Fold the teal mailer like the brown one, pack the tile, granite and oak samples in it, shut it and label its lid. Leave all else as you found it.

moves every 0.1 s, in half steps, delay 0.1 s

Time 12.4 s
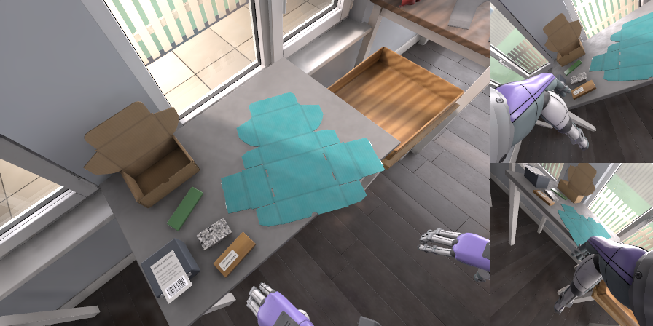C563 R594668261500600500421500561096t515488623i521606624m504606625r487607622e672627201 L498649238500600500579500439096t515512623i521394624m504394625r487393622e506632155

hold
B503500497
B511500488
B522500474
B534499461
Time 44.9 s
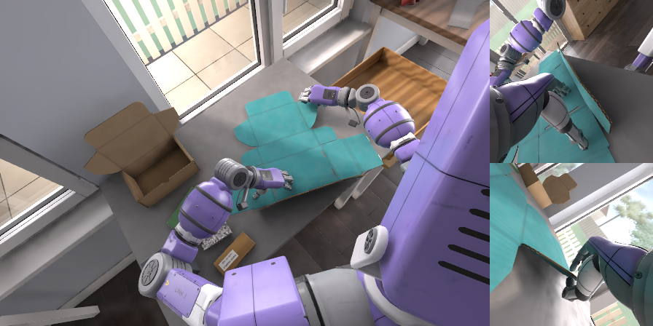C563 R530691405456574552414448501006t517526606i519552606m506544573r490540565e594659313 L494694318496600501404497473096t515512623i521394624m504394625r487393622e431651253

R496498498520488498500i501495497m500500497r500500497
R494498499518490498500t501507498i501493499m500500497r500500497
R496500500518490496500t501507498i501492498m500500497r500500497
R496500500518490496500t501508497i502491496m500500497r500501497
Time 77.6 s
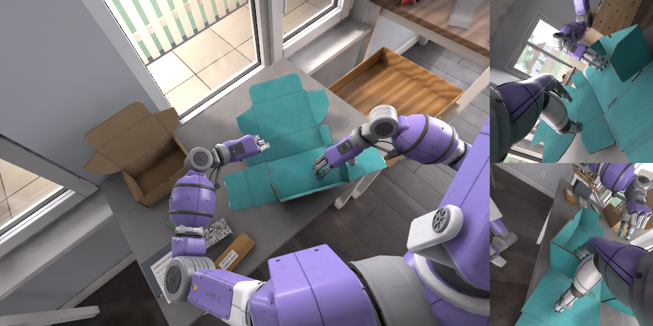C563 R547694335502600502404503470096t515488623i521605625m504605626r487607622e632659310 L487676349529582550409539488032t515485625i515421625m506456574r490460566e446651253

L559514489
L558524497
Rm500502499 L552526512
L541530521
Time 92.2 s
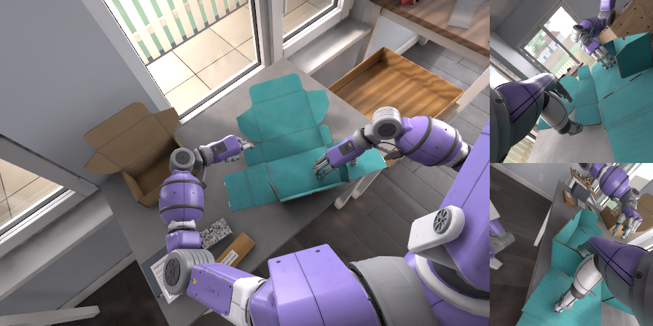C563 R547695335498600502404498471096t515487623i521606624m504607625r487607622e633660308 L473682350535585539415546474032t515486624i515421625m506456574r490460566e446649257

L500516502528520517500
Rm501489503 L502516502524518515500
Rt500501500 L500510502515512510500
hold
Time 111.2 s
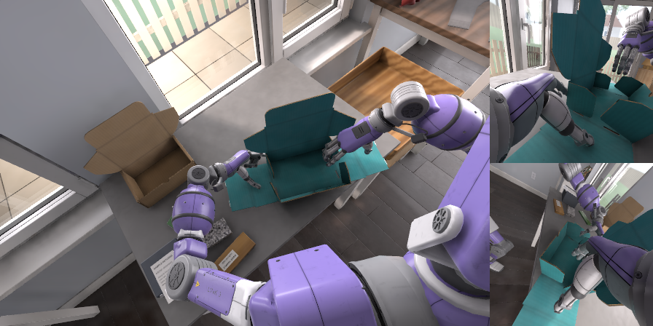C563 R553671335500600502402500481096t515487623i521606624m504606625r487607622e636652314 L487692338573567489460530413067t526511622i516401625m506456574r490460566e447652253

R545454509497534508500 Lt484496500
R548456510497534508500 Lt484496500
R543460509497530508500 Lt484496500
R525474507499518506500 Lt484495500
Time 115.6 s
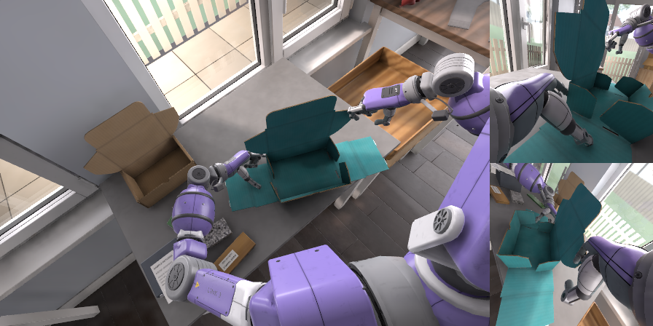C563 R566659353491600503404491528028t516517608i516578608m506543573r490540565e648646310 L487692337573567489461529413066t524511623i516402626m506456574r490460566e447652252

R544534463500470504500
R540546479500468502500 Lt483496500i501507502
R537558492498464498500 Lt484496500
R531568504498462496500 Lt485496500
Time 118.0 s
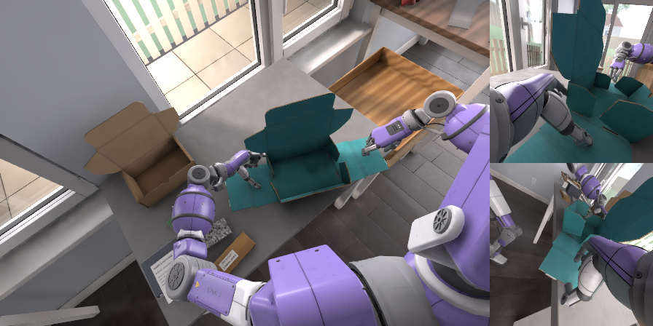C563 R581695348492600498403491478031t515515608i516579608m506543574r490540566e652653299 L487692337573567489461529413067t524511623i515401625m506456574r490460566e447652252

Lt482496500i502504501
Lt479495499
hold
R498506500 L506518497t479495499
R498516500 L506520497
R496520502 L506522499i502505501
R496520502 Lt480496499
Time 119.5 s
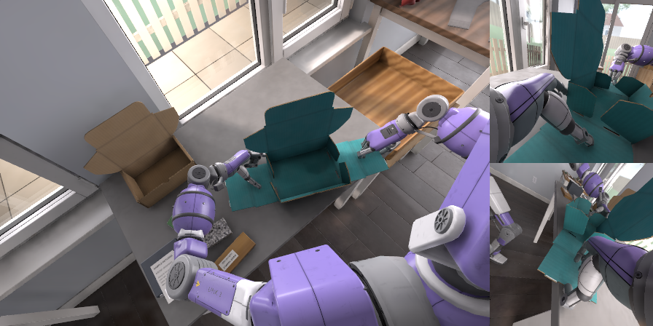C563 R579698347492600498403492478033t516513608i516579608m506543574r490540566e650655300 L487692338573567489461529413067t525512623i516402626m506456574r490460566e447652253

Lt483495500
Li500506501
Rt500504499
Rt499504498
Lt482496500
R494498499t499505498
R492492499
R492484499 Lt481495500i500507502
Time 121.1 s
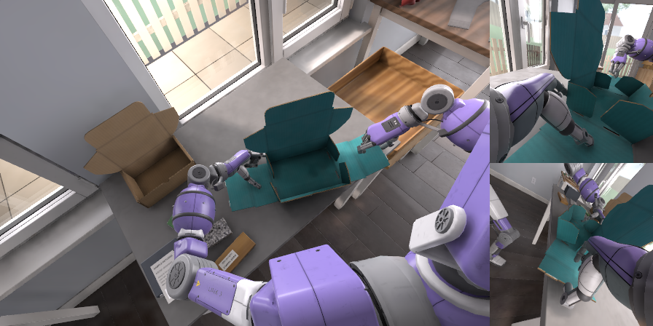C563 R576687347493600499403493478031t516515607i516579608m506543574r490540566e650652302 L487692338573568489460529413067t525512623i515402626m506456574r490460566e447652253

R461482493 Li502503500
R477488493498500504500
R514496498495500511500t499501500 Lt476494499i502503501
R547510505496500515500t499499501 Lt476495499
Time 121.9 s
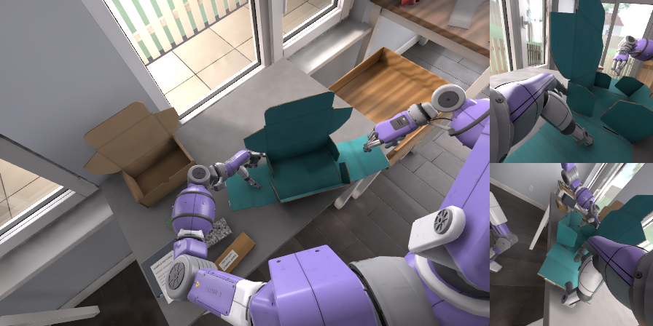C563 R581689347485599497404485478030t515516608i516579608m506543574r490540566e653652298 L487692338573567489461528413067t525511623i515401625m506456574r490460566e447652253

R504544502 Li501504501
R486526498 Lt478495499i501505501
R461510493 Lt479495499
R451492492
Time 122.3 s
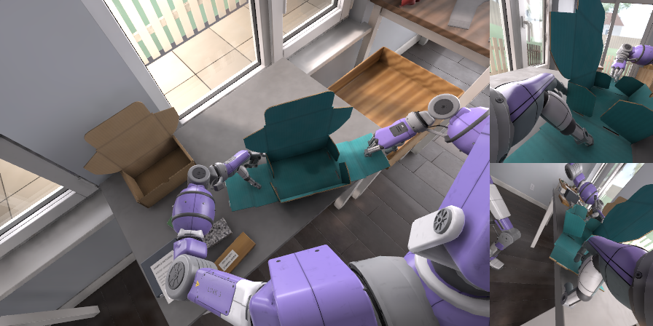C563 R581697346485599496404485478031t516515608i516579608m506543574r490540566e651655297 L487692338573567489460528413067t525511623i515401625m506456574r490460566e447652253

R459474493 Lt480495500i502506502
R473462495
R479458496 Li501507502
R475456495 Lt481495499
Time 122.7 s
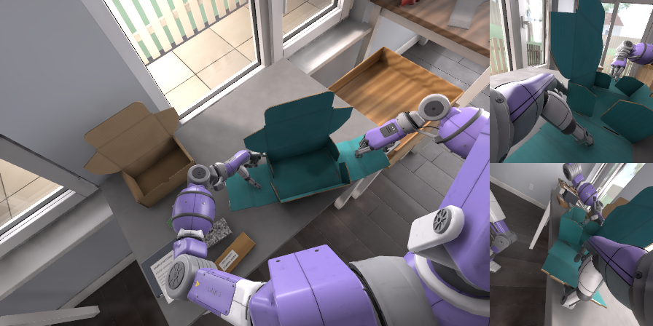C563 R574692345486599497404485478031t516515608i516580608m506543574r490540566e649655299 L487692338573567489460528413067t525511623i516401626m506456574r490460566e447652253

R469448494
R459440493 Li501506501
R444432490
R432434488 Lt481495500i501505501
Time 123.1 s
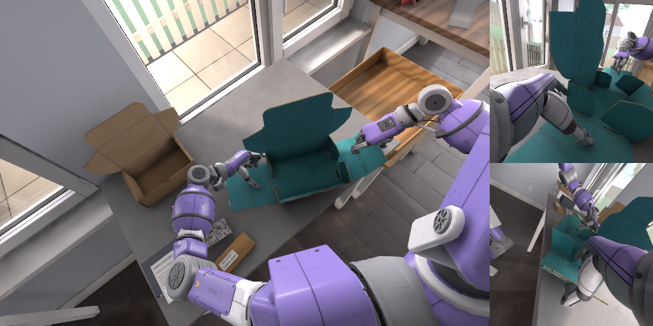C563 R567680343486599497404485478032t516514608i516579608m506543574r490540566e646654305 L487692338573567489460529413067t526511622i516402626m506456574r490460566e447652253

R426442485 Lt482495500
R426456485 Lt483495500
R428470484 Lt484496500
R432482486
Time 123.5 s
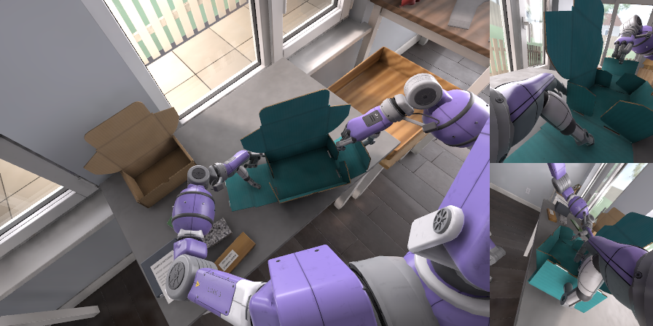C563 R553669340486599497404485478032t516514608i516580608m506543574r490540566e638654312 L487693338573567489460529413067t526511622i516401625m506456574r490460566e447652253

R438492487t499501500 Lt484495501
R463498494500506502500 Lt486495501i501506501
R523504511500520502500
R576508527500532502500 Lt485495501
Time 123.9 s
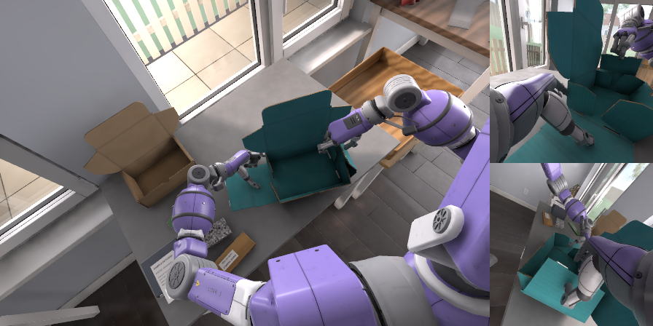C563 R542667338485599497403485481031t515515608i516580608m506543574r490540566e632655314 L487693338573567489460529413067t527511622i516401625m506456574r490460566e447652253

R597514533500538500500 Lt484496501i500507502
R595512533500540500500 Lt484497500
R584502530500540500500 Lt483496500i500508502
R570484526500538500500 Li501507501
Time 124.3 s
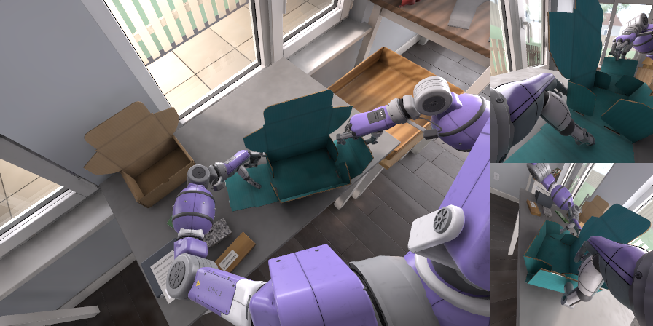C563 R559669344485599501401485504031t515515608i516580608m506543574r490540566e645653306 L487693338573568489460529413067t527511623i515401626m506456574r490460566e447652253

R553456522500538500500
R536444516500532500500 Lt482496500
R517464510500518498500
L507518495t481496500
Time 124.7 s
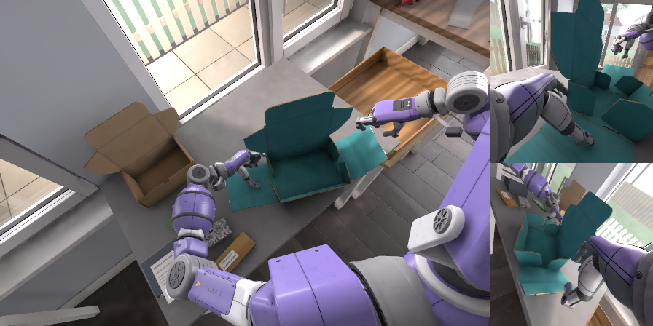C563 R570661348485599505406484530031t515515608i516580608m506543574r490540566e655648301 L487693338573568489460529413067t526511622i515402625m506456574r490460566e447652253

Li501507502
R500500500 Lt480495500
R500500500
Lt479495500
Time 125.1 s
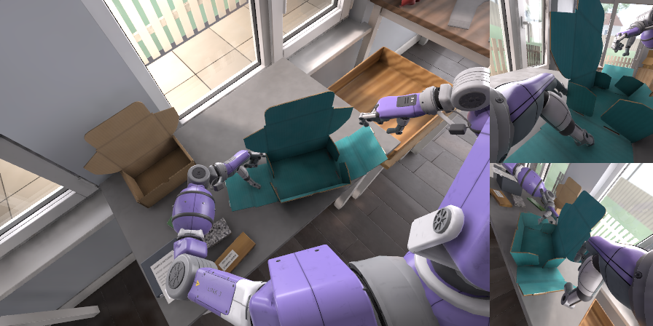C563 R571660349486599505407485532031t515515608i516580608m506543574r490540566e655647302 L487693338573568489460529413067t526511622i515401626m506456574r490460566e447652253

hold
Li501507501
Lt478495500i501506501
hold
Lt478495499
Lt477495499i502506501
Lt478495499
Lt475494499
hold
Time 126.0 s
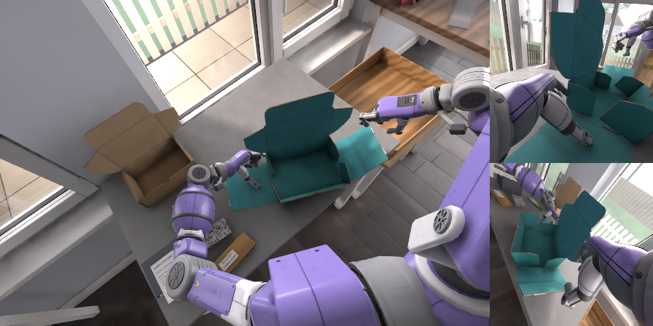C563 R571660349486599505406485532031t515515608i516580608m506543574r490540566e655647302 L487692338573567489460528412067t525511623i515402625m506456574r490460566e447652253

Lt476494499i502507502
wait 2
Lt477495499
hold
Rt501499500i500500501
Rt501497505i499504507
Rt504489513i499513515
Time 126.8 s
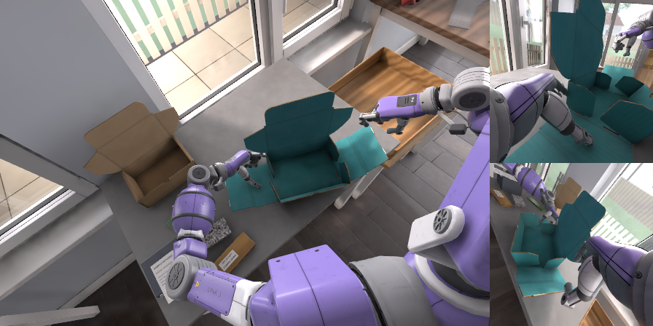C563 R571660349486599505406485532032t516515608i516580609m506543574r490540566e655647302 L487692338573567489460528413067t525511623i515402626m506456574r490460566e447652253

Rt500481515i499521514
Rt497478508i501519506
Rt500485502i501509500 Li502507502
Rt499494499i501502499
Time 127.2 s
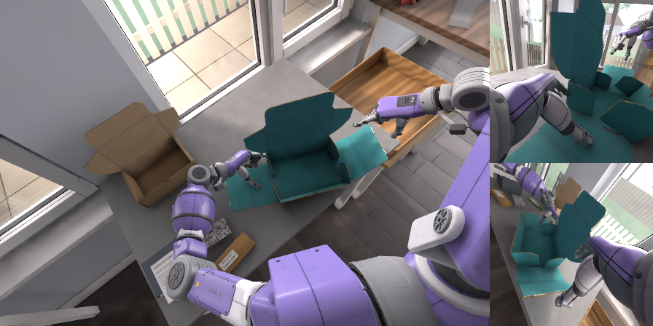C563 R571660349486599505406485532066t515492624i515604624m506543574r490540566e655647302 L487692338573567489460528413067t525511623i515402626m506456574r490460566e447652253

Rt499497499i500503499
Rt499499500
Li502506501
hold
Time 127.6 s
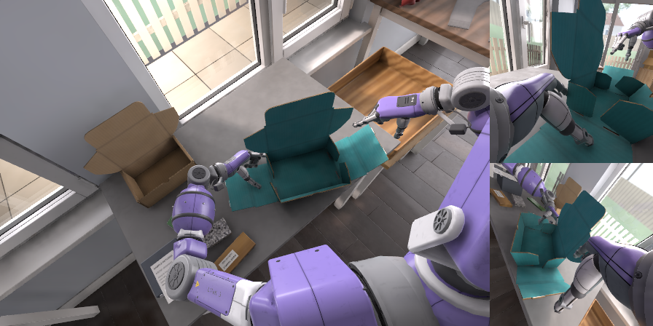C563 R571660349486599505406485532071t515488623i515605624m506543574r490540566e655647302 L487692338573567489461528413067t525511623i515401626m506456574r490460566e447652253

Li502505501
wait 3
R519512504500486502500t500507501i500497501
R539524507501474506500t500513501i500491501
R552532510501468508500t500515501i500488501
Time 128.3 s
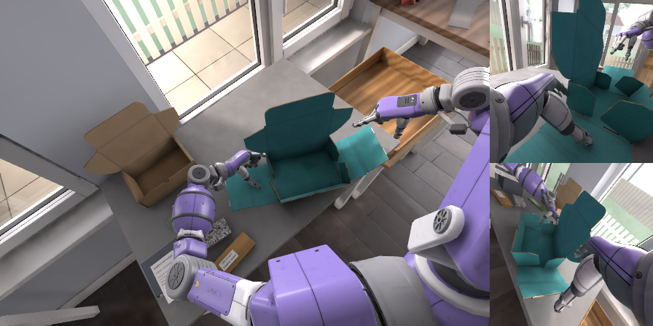C563 R572660349485599505406485529068t515490624i515604624m506543574r490540566e656646301 L487692338573567489460528413067t525511623i516401626m506456574r490460566e447652253

R547532509499466506500t500512500i500488500 Li502506501
R545530509499466506500t500512500i500488500
R545530509501466506500t500513500i500487500
R543532507501466506500t500512500i500488500 Lt476495499i502506502
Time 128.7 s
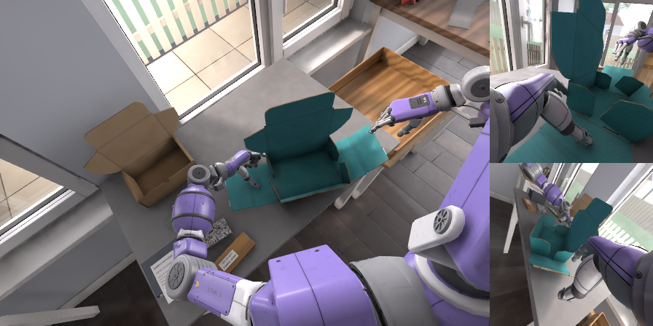C563 R583667351479598500402479503039t515510624i515586625m506543574r490540566e659646297 L487692338573567488460528413067t525511623i516402625m506456574r490460566e447651253

R535534504501466506500t500503500i500495500 Li501507502
R523538503501472506500t500502500i500495500
R510544501500478504500t500502500
R494552497t500499500i500499500
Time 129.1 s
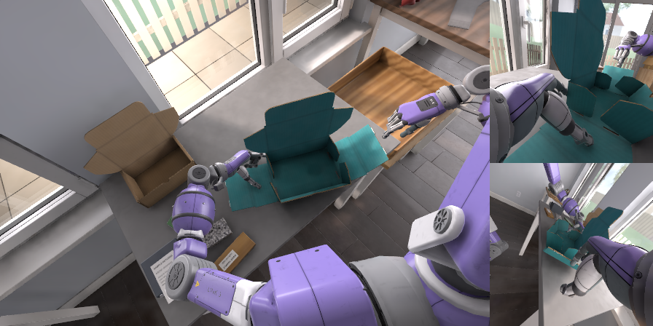C563 R590675351474597495405474482027t515517625i515576625m506543574r490540566e656649298 L487692338573567489461528412067t525511623i515402626m506456574r490460566e447652253

R477552495500496500500t500507499i500492499m500500499r500500499 Lt479495499
R463528490498498504500t500502500i500499500m500500501r500500501 Li502506501
R452494490497500510500t500507499i500494499m500501500r500500499
R442466489497500512500t500498500i500503500m500500501r500500501 Lt479495499
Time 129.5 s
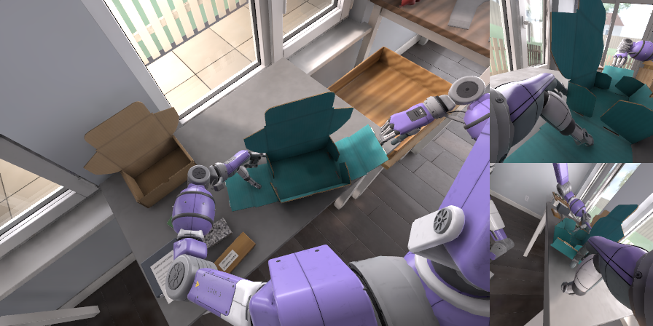C563 R584682349472596494407471478021t515521624i515572625m506543574r490540566e653653298 L487692338573567489461528413067t525511623i515402626m506456574r490460566e447652253

R440458489497500510500 Lt480495500
R444462488i500505501 Li502507502
R450470490498500504500
R452476490 Lt481495500
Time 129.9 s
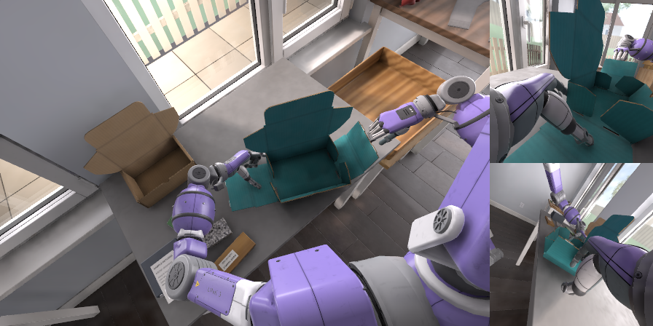C563 R574675347466594492408466479024t515520624i515574625m506543574r490540566e650654300 L487692338573567489460528413067t525511623i515402625m506456574r490460566e447652253

R453478491
R444478488
R434482486502500498500i499501500
R430490486502500496500i499501500
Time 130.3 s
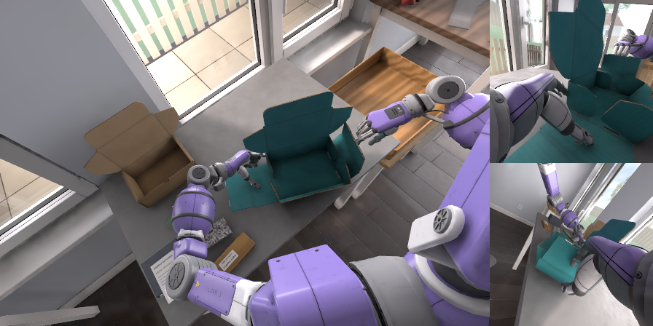C563 R562670344466594492409465479024t515519624i515574626m506543574r490540566e644656304 L487692338573567489461529413067t526511623i516402626m506456574r490460566e447652253

R432500486502500496500 Lt480495499
R440510489500502496500i500501500 Lt479495499i501506501
R450520490500502496500 Lt476495499i501505501
R463526492501500494500
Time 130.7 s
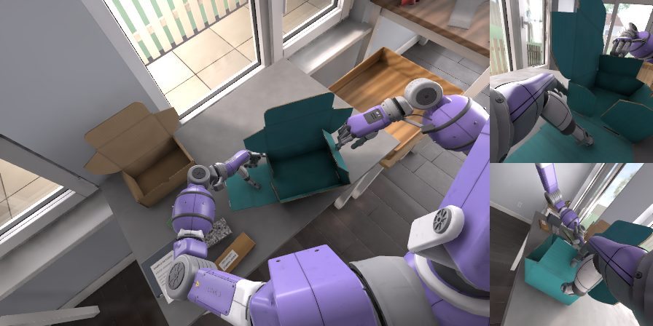C563 R549670341469595493408468479024t515519624i515573625m506543574r490540566e636658308 L487692338573567489460528413067t525511623i516402626m506456574r490460566e447652253

R473528495503500494500 Lt477494499
R486518498502500496500 Lt478495499
hold
Ri499508501
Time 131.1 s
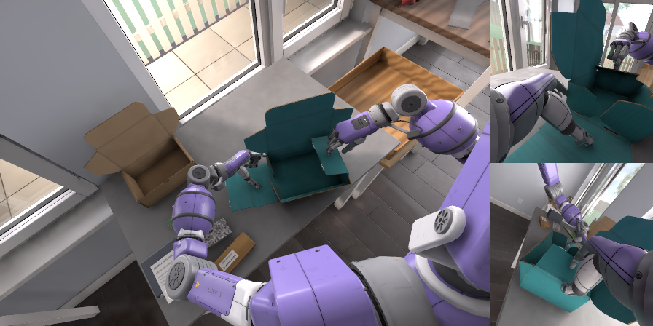C563 R545673340472596494407471479022t515519624i516569624m506543574r490540566e634659309 L487692338573568489460528413067t524511623i515401626m506456574r490460566e447651253

Ri499509501 Lt479495499
hold
Ri499511502
R496510500i499512502
Lt480495499i502506501
Ri499513502
Ri498514502 Lt481495500
Ri498515501 Lt484496500i502506502
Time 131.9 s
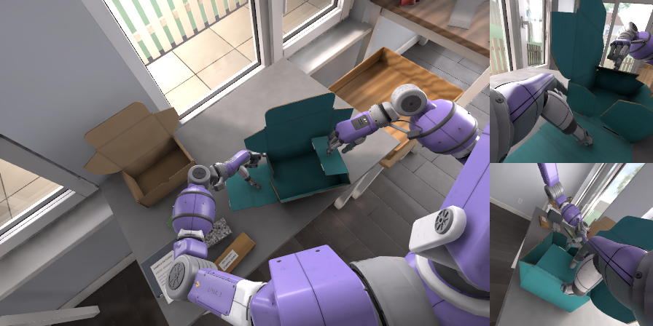C563 R545673340471596494407471479022t515519624i516570625m506543574r490540566e634659309 L487692338573568489460528413067t525511623i515402625m506456574r490460566e447652253

Ri498514501 Lt483496500i502507502
R496512500i499514501 Lt484496500
Ri499513501 Lt486497500
Lt487497500
Lt487497500
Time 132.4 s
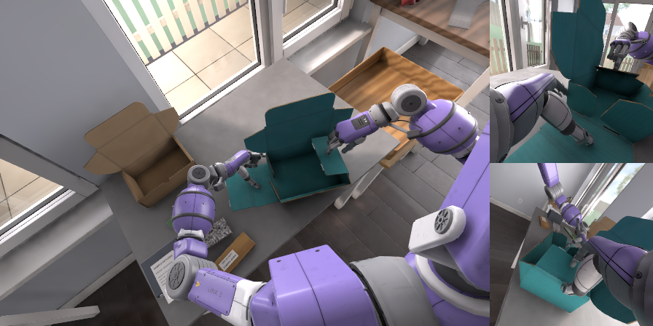C563 R545673341471596494407471479024t515519624i515574626m506543574r490540566e634659309 L487693338573568489460528413067t526511623i516402626m506456574r490460566e447652253

Li501506501
Ri498511500 Lt486496500
hold
Lt488496501
Lt487496501
Ri499509500
Lt486496501i501507502
Lt485496501
Ri499508500
Lt484496500i500507501
Li500506501
Ri500507501 Lt483496500
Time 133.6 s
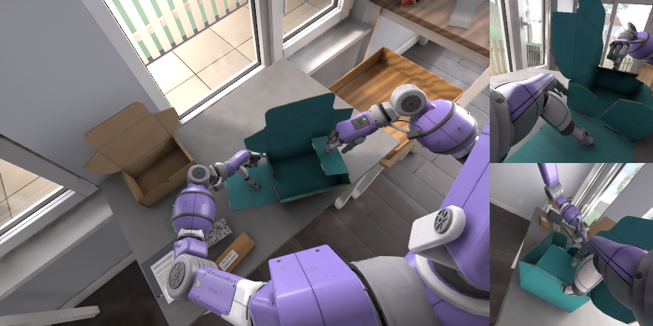C563 R545673340471596494407470479025t515519624i515576625m506543574r490540566e634659309 L487693338573568489460529413067t526511623i516402626m506456574r490460566e447652253

Lt480496500
Ri500506501 Lt483496500
R498508498 L504518496506494499500t482496500i501505501
R498506498 L502514496506486499500
Ri500505501 L498512496506478497500t482496500
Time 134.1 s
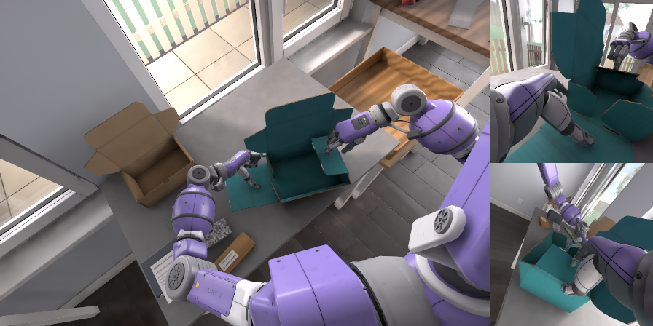C563 R545673340471596494407471479025t515519624i515576625m506543574r490540566e634659309 L487692338573568490462528412066t525511622i515402626m506456574r490460566e447652252

R498506500 L498510496506474497500t481496500
R498506500 L496508496504474500500t481495500i501503501
L496506498502476500500
Ri500504500 L494504501500476500500t483496499e490488467
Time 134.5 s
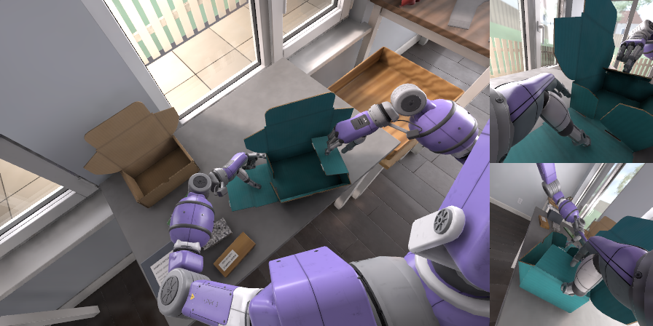C563 R545673340471596494407471479025t515519624i515576626m506543574r490540566e634659309 L485691337573569502477527406064t519510623i516405627m506456574r490460566e444649244

L492502501500476500500i500496499
Ri500503500 L488494501494480497500i500494498
L484486504481490492500i500491498
Ri500500501 L484476502471498489500i499493498
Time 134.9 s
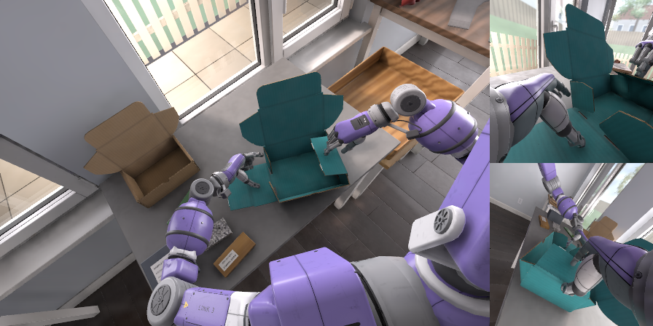C563 R545673340472596494407471479026t515519624i515578626m506543574r490540566e634659309 L483690337573568507489522403064t508507623i516400625m506456574r490460566e442646240

L486472498464500488500t504503501
Ri500498500 L489472489468498484500t510505501
L494476485475494479500t510505500i500497499
Ri500497499 L499478476483490472500
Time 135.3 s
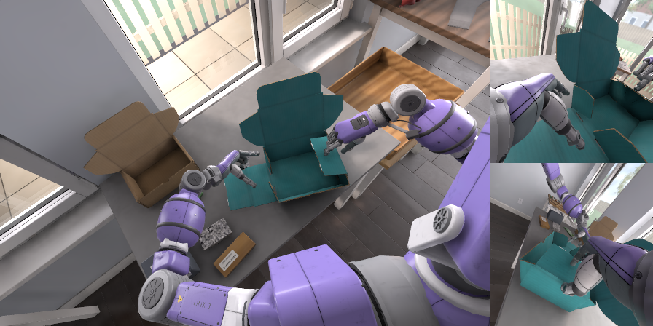C563 R544673340472596494407471479026t515519624i515577626m506543574r490540566e633659309 L481684335581558493492499400069t513511623i515397625m506456574r490460566e439640243

L505478471486486469500t502501500
Ri500497500 L511480471488484469500e492486463
Ri500496500 L517482474493482471500e495490460
L526484479499478472500e503502453
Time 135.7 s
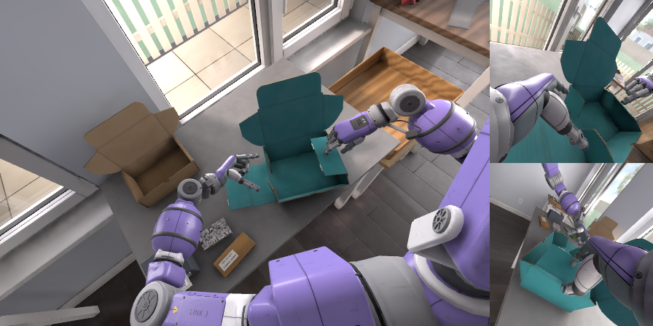C563 R544673340472596494407471479025t515519624i515576626m506543574r490540566e633659309 L484679330592539498502491400072t515512623i515394624m506456574r490460566e437638236

Ri500496500 L533482486507474477500e512518446
Ri500496500 L541486491512472484500e518530450
Ri500495500e504494504 L550492498511476487500e525538459
L543496503507484491500e523536475
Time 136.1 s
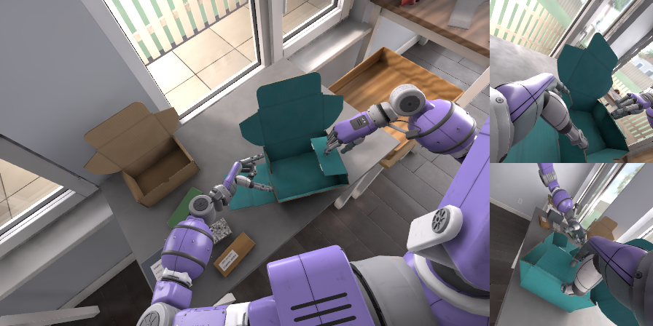C563 R544673340471596494407471479025t515519624i515576626m506543574r490540566e633660309 L491675328595528516517496402072t515512623i515394624m506456574r490460566e439641228

L523498503504492496500
hold
Ri501496499 L500500500
hold
hold
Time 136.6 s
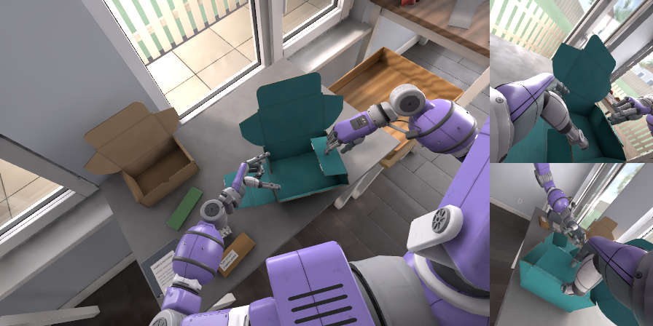C563 R544673340471596494407471479024t515519624i515574625m506543574r490540566e634659309 L495675329595525521523497403072t515512623i515394624m506456574r490460566e442645224

hold
L500500500
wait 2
Lt499508497i507491497
Lt499514494
Ri500498500 Li505492496
Li502492496
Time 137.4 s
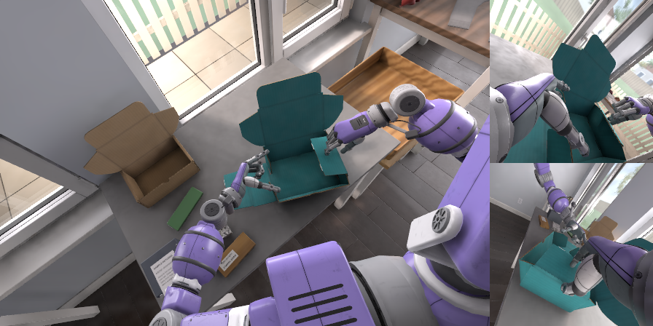C563 R544673340472596494407471479024t515519624i515573625m506543574r490540566e634659309 L495675329595525521522497403085t514522619i521387621m506456574r490460566e442645224

hold
Li501493496
L500500500i501495497
hold
hold
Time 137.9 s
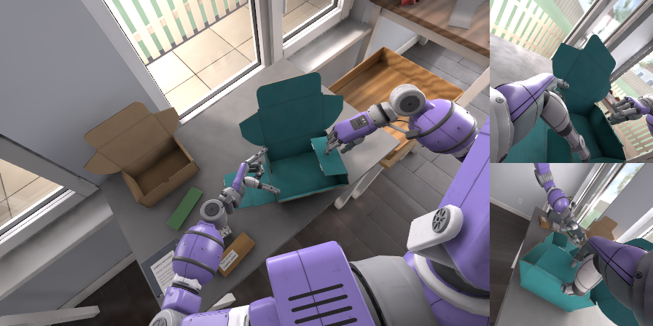C563 R544673340472596494407471479024t515519624i515573625m506543574r490540566e634659309 L495675329595525521522497403093t514526617i523380617m506456574r490460566e442645224

L504510504500502500500
Ri500499500 L509518507500504500500
L507522505e517528506
L502522504
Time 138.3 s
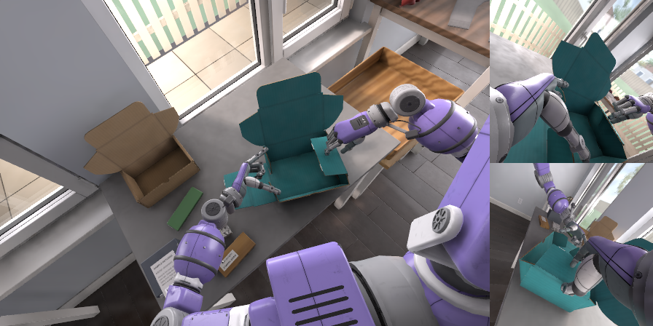C563 R544673340472596494407471479024t515519624i515573625m506543574r490540566e634659309 L496676329595525520521497402093t514526617i523379617m506456574r490460566e443647225

L500520500
L500518500t498501499
L502518500t495501499
L502518500t492500499i499496497
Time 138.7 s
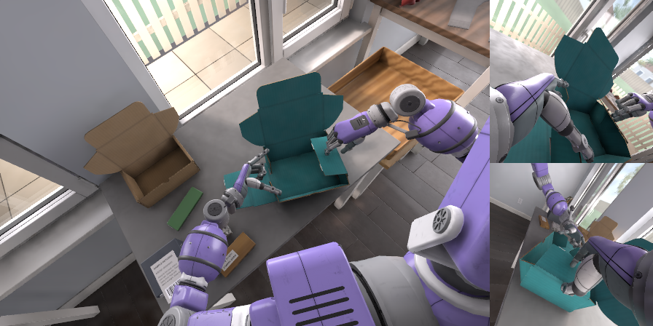C563 R544673340472596494407471479024t515519624i515574625m506543574r490540566e634659309 L496680330595524519521497402095t520527617i524378617m506456574r490460566e445650226

L502516500t489498500i497494495
Lt486496501i494493495
Lt484495502i491493495
Li489494494
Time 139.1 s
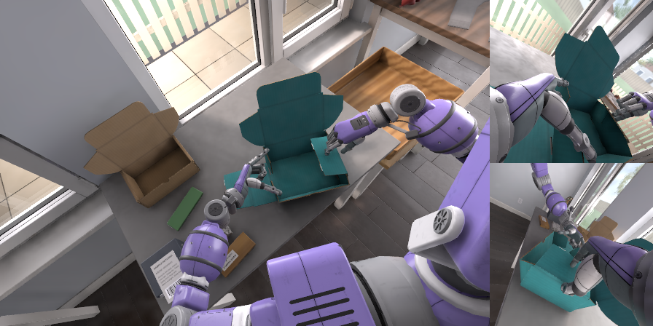C563 R544673340472596494407471479024t515519624i515574625m506543574r490540566e634659309 L496680330595524519521497402096t523528616i526375615m506456574r490460566e446651226

Ri501499500 Lt484496500i489497496
hold
Lt493482507i493526513
R500502500 L496514500t494475509i494532514
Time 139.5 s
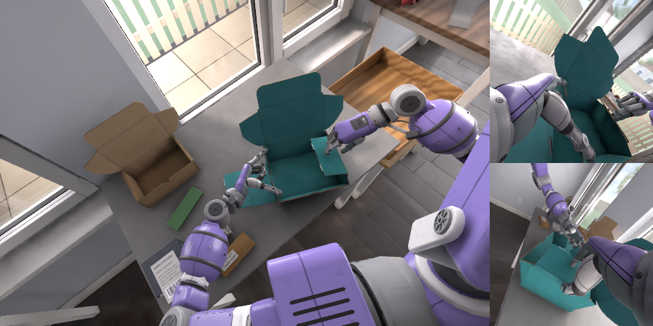C563 R545673340472596494407471479024t515519624i515574625m506543574r490540566e634659309 L497680330595525519520497402096t521528615i521372612m506456574r490460566e446651226

R500500500 L496514498500500498500t494475508i494530511
R502496502 L498512496t494484502i494515502
Lt494490500i495507499
L500510498i496504498
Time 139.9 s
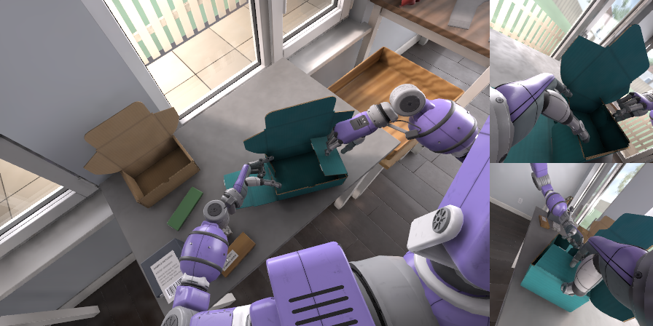C563 R545673340472596494407471479024t515519624i515574625m506543574r490540566e634659309 L496680330595524520521498402056t520502625i519406627m506456574r490460566e446652225

L502512500t496499498i496508499
L504512500t496499498i497504499
Lt495499499i497505499
Ri500500501 Lt495497500i497505500
